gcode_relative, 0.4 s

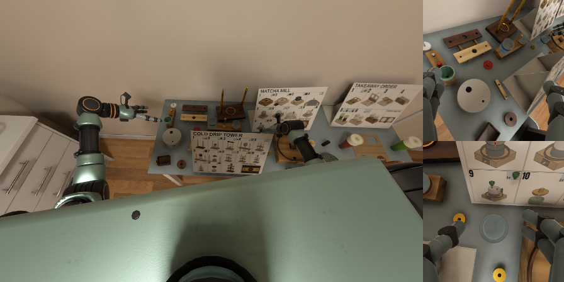R 490 -431 130, 47 -1 -88, -2 -100 0, 74, tips 0 -46 145, 12 45 146, -12 45 146. L 574 216 315, 26 -70 -67, -75 -58 31, 126, tips 0 75 145, 12 -74 147, -12 -74 147. Base. Camera 114 -10 891, 42 -7 -90, -16 -99 0

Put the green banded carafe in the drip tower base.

T1 G91 G1 X-8.6 Y0.9 Z-41.9 A0.0 B0.0 C-0.5 S74.0
